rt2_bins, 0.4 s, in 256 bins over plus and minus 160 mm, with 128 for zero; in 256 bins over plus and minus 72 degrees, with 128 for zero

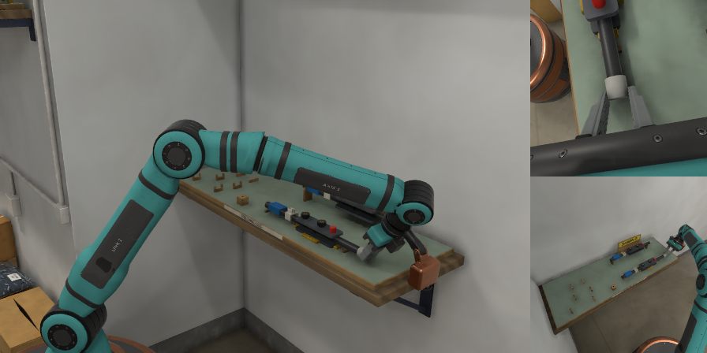R 463 -674 43, 22 52 -82, 93 -38 0, 28. Camera -777 -1100 710, 81 48 -33, 51 -86 0

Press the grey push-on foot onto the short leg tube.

0 132 138 128 128 128 128 255
